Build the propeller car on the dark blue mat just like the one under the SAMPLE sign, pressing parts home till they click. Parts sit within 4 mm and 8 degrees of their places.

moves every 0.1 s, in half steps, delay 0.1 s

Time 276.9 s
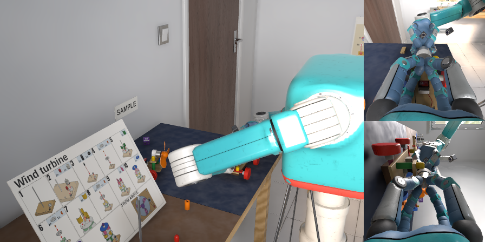C522 R556648580456499410437430532012t500488623i512500624m500513624r486500623e650632623 L550648566545512589566429476003t500509622i508500622m500493622r493500623e499611459

Rt500505500m500494500r505500500 Lm500503498
Rt500505500m500499499r506500500
R501498498t500500499r506500500
Rt500502499m500497498r505500499
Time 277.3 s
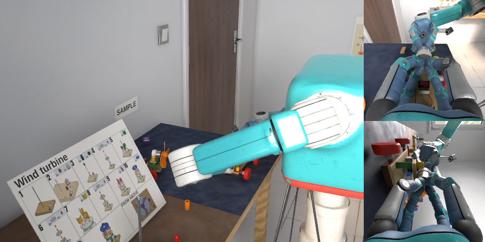C522 R556648580456498410437430532005t500492624i512500623m500511625r491500624e650632623 L550648566545512589566429476003t500509622i508500622m500492622r493500623e499611459

Rt500506497i493500497m500489496r507500496
Rt500510495i488500494m500484493r511500492
Rt500505497i493500496m500490495r506500495
R499498494t500505497m500492496r506500496 L502498504
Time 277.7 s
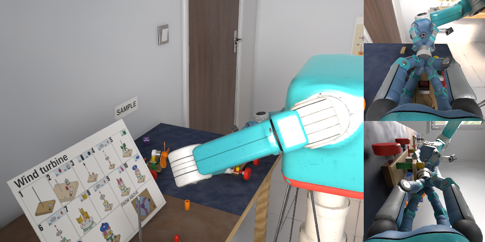C522 R556648580456499410437430532000t500495623i508500622m500506623r495500623e650632623 L550648566545512589566429476003t500509622i508500622m500492622r493500623e499611459

R495498488t500507496i494500497m500490494r508500495 L505498509r504500497
R491496482t500508495i492500496m500489493r510500493e492502501 L509498515
R487496474t500509495i491500496m500487493r512500493e488504498 L512498517t500495497i491500495m500510494r511500494
R488494470t500510494i489500494m500486491r514500491e488508495 L513498519t500491495i486500492m500516490r517500490
